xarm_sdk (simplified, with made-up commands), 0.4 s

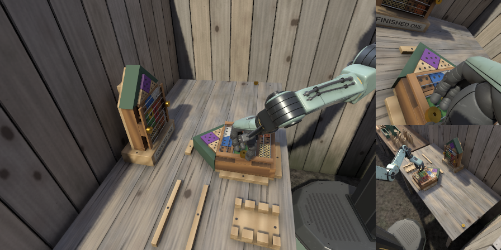R 620 209 118, -1 0 -100, 45 -89 0, 32, tips 20 31 148, 31 81 150, 8 82 150, -13 50 72. Base. Camera 698 751 637, 15 -79 -59, -99 -11 -10
arm.set_servo_cartesian([620.3, 209.4, 118.4, -179.9, 0.7, 26.6])
arm.set_gripper_position(233)
arm.move_thumb(20.2, 30.6, 148.5)
arm.move_index(30.9, 81.2, 149.5)
arm.move_middle(8.2, 81.5, 149.9)
arm.move_ring(-13.3, 49.6, 72.3)
base.move(0.0, 0.0, 0.0)

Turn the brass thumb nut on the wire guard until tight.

arm.set_servo_cartesian([620.9, 209.1, 118.0, -179.8, 0.1, 62.2])
arm.set_gripper_position(241)
arm.move_thumb(19.2, 29.6, 148.5)
arm.move_index(30.8, 81.6, 149.5)
arm.move_ring(-13.3, 48.6, 78.3)
base.move(-0.1, 0.0, 0.0)
